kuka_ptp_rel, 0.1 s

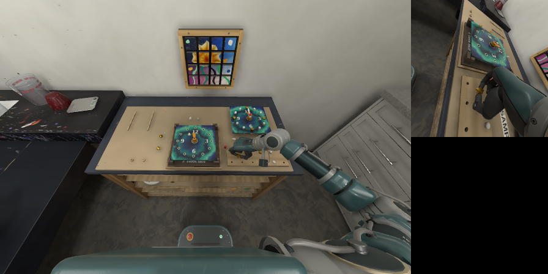R joints 22 57 -40 109 75 -55 -34, 448 -166 846, 1 0 -100, 43 90 0, 5, tips 18 33 106, 18 60 108, 6 44 63, -10 41 57, -22 42 51. Torso joints 742. Base. Head 0 54. Camera 126 -5 1454, 59 0 -81, 0 -100 0

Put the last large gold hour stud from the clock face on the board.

PTP_REL {A1 0.44, A2 0.30, A3 0.23, A4 0.54, A5 0.29, A6 -0.55, A7 0.50}
GRIP(0.0)
